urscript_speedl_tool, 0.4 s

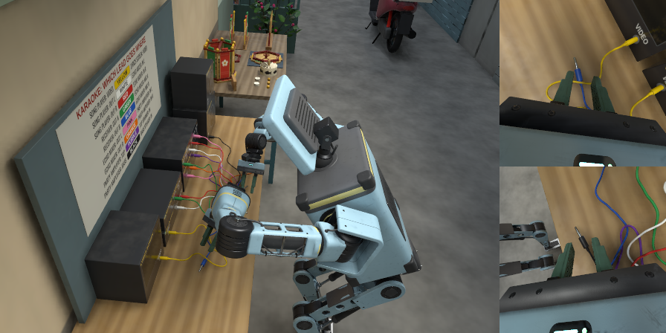R 34 1075 1259, -14 78 -61, -97 -1 22, 31. L -107 1077 949, -41 78 -46, -74 1 67, 31. Base. Camera 1934, 2 60 80, 100 -4 0

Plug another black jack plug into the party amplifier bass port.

speedl(in_tool([-0.024, -0.002, 0.082, 0.00, 0.00, 0.00]), a=5) # right
rq_move(184) # right
speedl(in_tool([-0.006, -0.009, 0.088, 0.07, -0.02, -0.09]), a=5) # left
rq_move(191) # left
set_base([0.000, 0.000, 0.000])
